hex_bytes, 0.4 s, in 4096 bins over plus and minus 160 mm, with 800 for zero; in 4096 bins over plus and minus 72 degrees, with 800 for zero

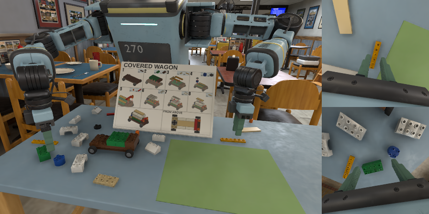R -357 342 536, 0 100 1, 57 1 -82, 82. L 302 351 650, 0 100 -1, -8 -1 -100, 26. Base. Camera 401, 1 37 93, 100 -2 0

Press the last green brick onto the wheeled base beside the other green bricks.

72B7898667F87F77AD422800800800800800800C34800800800
